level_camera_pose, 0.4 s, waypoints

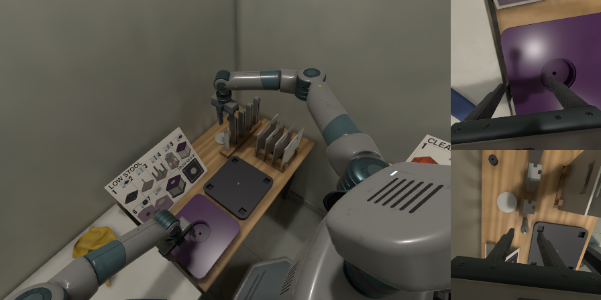R -36 784 776, 0 100 0, 77 0 -64, 58. L -221 923 233, 0 100 0, 64 0 77, 109. Base. Camera 1018, -4 79 62, 100 5 0
R491696444500600500577500436058 L445731308500600500564500577109 B500500500

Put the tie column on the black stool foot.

R491718444
